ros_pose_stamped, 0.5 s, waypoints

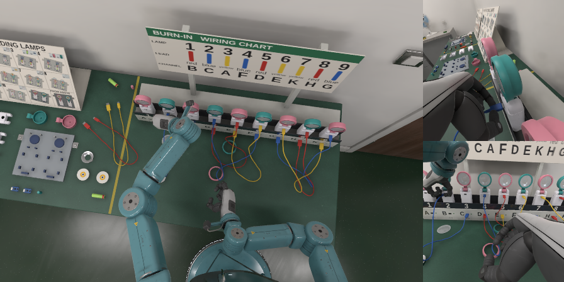R 401 156 130, 21 58 -79, 94 -34 0, 12, tips 18 28 107, 18 66 108, 7 43 74. L 664 365 132, 42 -2 -91, 9 -99 7, 0, tips 15 -36 106, 19 -56 108, 7 -45 63. Base. Camera 292 151 1357, 24 3 -97, 14 -99 1
right_pose: {position: {x: 0.4012, y: 0.1558, z: 0.1304}, orientation: {x: -0.773, y: -0.544, z: -0.269, w: 0.187}}
right_gripper: {position: 0.0119}
right_thumb: {thumb_x: 0.0178, thumb_y: 0.0277, thumb_z: 0.1068}
right_index: {index_x: 0.0176, index_y: 0.0658, index_z: 0.1077}
right_middle: {middle_x: 0.0065, middle_y: 0.0433, middle_z: 0.0738}
left_pose: {position: {x: 0.6636, y: 0.3649, z: 0.1317}, orientation: {x: 0.975, y: 0.051, z: 0.215, w: 0.023}}
left_gripper: {position: 0.0000}
left_thumb: {thumb_x: 0.0145, thumb_y: -0.0357, thumb_z: 0.1056}
left_index: {index_x: 0.0186, index_y: -0.0557, index_z: 0.1076}
left_middle: {middle_x: 0.0065, middle_y: -0.0455, middle_z: 0.0631}
base: {forward: 0.0000, left: 0.0000, turn_left: 0.000}

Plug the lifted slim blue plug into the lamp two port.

right_pose: {position: {x: 0.4024, y: 0.1557, z: 0.1301}, orientation: {x: -0.773, y: -0.544, z: -0.268, w: 0.187}}
right_gripper: {position: 0.0117}
right_thumb: {thumb_x: 0.0176, thumb_y: 0.0271, thumb_z: 0.1076}
right_index: {index_x: 0.0175, index_y: 0.0658, index_z: 0.1076}
right_middle: {middle_x: 0.0066, middle_y: 0.0435, middle_z: 0.0732}
left_pose: {position: {x: 0.6712, y: 0.3638, z: 0.1317}, orientation: {x: 0.975, y: 0.050, z: 0.216, w: 0.025}}
left_thumb: {thumb_x: 0.0212, thumb_y: -0.0557, thumb_z: 0.0936}
left_index: {index_x: 0.0229, index_y: -0.0374, index_z: 0.0956}
base: {forward: 0.0001, left: 0.0002, turn_left: 0.000}
